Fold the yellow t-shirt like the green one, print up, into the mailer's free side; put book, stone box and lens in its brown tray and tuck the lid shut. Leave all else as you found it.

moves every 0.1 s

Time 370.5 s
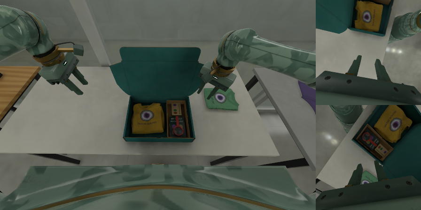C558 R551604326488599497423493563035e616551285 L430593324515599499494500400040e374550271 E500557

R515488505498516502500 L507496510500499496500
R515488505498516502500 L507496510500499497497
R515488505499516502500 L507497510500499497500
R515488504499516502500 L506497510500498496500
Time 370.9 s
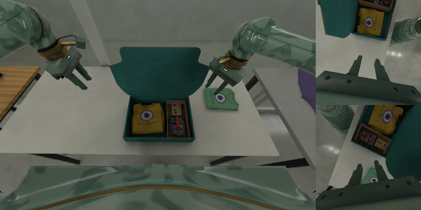C558 R557599328484599498441492580035e621547281 L433591329520598499496500400037e377550274 E500557

R515487504498516502500 L506496510500498496500
R515487505498516502500 L507496510500499496497
R515488505498516503500 L507497511500499496500
R514489506498516503500 L507497511500499497500
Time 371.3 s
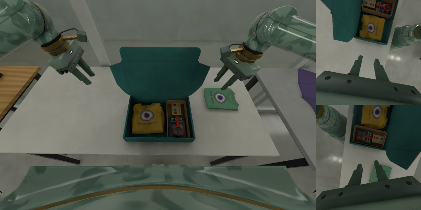C558 R563594330481598499460493591035e624544277 L436590333525597499498500400034e379551277 E500557

R507492514498513502500 L508498516
R499496523498509501500 L508500522
R495498527498508501500 L508501525
R495499528499508502500 L508501525
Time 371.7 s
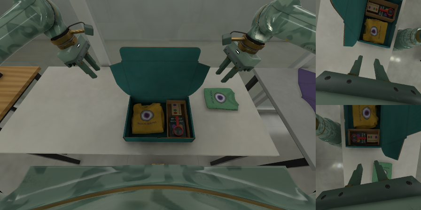C558 R565591339477597500479496598035e621543282 L440590343527596499498499400034e385552284 E500557

R495498527499508502500 L509500524
R495498526499508501500 L509499524
R495498526499507501500 L509500524
R495498527499507502500 L509500525
